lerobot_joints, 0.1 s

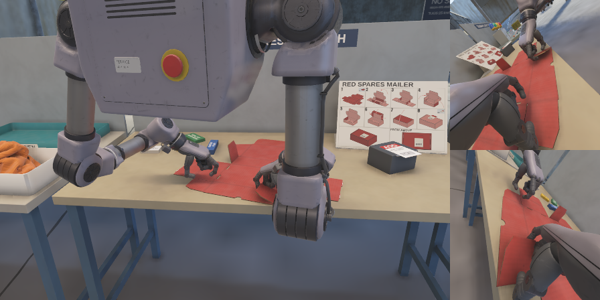R joints -9 1 101 -146 74 118, 368 -81 5, 0 0 -100, 52 85 0, 30, tips 15 16 108, 24 78 110, 5 43 74, -11 40 67, -27 37 60. L joints -7 19 97 -123 70 113, 382 166 26, 5 -9 -99, -47 88 -10, 30, tips 17 -16 109, 24 -78 111, 5 -44 74, -11 -40 66, -27 -37 59. Torso joints 505. Base. Camera -513 -313 520, 85 37 -37, 38 -92 -4
{"right_j1.pos": -8.7, "right_j2.pos": 1.4, "right_j3.pos": 101.4, "right_j4.pos": -146.4, "right_j5.pos": 73.7, "right_j6.pos": 117.7, "right_grip.pos": 31, "right_thumb_x.pos": 15.1, "right_thumb_y.pos": 15.8, "right_thumb_z.pos": 108.0, "right_index_x.pos": 23.7, "right_index_y.pos": 77.8, "right_index_z.pos": 109.8, "right_middle_x.pos": 5.0, "right_middle_y.pos": 43.5, "right_middle_z.pos": 74.4, "right_ring_x.pos": -11.3, "right_ring_y.pos": 40.1, "right_ring_z.pos": 66.5, "right_little_x.pos": -27.0, "right_little_y.pos": 37.5, "right_little_z.pos": 60.0, "left_j1.pos": -7.2, "left_j2.pos": 18.9, "left_j3.pos": 97.4, "left_j4.pos": -122.7, "left_j5.pos": 69.6, "left_j6.pos": 113.4, "left_grip.pos": 32, "left_thumb_x.pos": 16.5, "left_thumb_y.pos": -15.6, "left_thumb_z.pos": 109.1, "left_index_x.pos": 23.7, "left_index_y.pos": -78.3, "left_index_z.pos": 110.7, "left_middle_x.pos": 5.0, "left_middle_y.pos": -43.5, "left_middle_z.pos": 74.4, "left_ring_x.pos": -11.3, "left_ring_y.pos": -40.0, "left_ring_z.pos": 66.2, "left_little_x.pos": -27.0, "left_little_y.pos": -37.4, "left_little_z.pos": 59.4, "t1.pos": 504.6, "forward.pos": 0.0, "left.pos": 0.0, "turn_left.pos": 0.0}

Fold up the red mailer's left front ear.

{"right_j1.pos": -8.9, "right_j2.pos": 1.4, "right_j3.pos": 100.3, "right_j4.pos": -146.2, "right_j5.pos": 72.7, "right_j6.pos": 117.0, "right_grip.pos": 31, "right_thumb_x.pos": 15.4, "right_thumb_y.pos": 15.7, "right_thumb_z.pos": 108.5, "right_index_x.pos": 23.5, "right_index_y.pos": 76.7, "right_index_z.pos": 109.5, "right_middle_x.pos": 5.0, "right_middle_y.pos": 43.6, "right_middle_z.pos": 74.8, "right_ring_x.pos": -11.3, "right_ring_y.pos": 40.1, "right_ring_z.pos": 66.6, "right_little_x.pos": -27.0, "right_little_y.pos": 37.5, "right_little_z.pos": 60.1, "left_j1.pos": -7.4, "left_j2.pos": 23.1, "left_j3.pos": 94.5, "left_j4.pos": -115.8, "left_j5.pos": 67.0, "left_j6.pos": 110.1, "left_grip.pos": 31, "left_thumb_x.pos": 15.5, "left_thumb_y.pos": -16.2, "left_thumb_z.pos": 108.1, "left_index_x.pos": 24.0, "left_index_y.pos": -77.5, "left_index_z.pos": 110.2, "left_middle_x.pos": 5.0, "left_middle_y.pos": -43.5, "left_middle_z.pos": 74.5, "left_ring_x.pos": -11.4, "left_ring_y.pos": -40.4, "left_ring_z.pos": 66.5, "left_little_x.pos": -27.1, "left_little_y.pos": -37.6, "left_little_z.pos": 60.0, "t1.pos": 504.2, "forward.pos": 0.1, "left.pos": 0.0, "turn_left.pos": 0.0}
